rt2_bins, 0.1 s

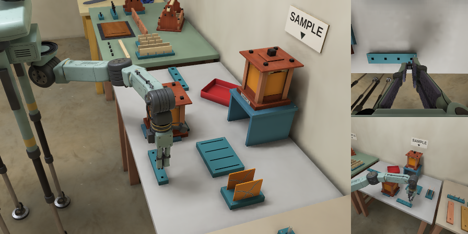R 580 -557 93, 0 0 -100, -1 -100 0, 12. Base. Camera 374 -1323 859, 25 77 -59, 95 -30 2

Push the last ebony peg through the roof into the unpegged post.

0 131 143 143 128 128 128 240 128 128 128
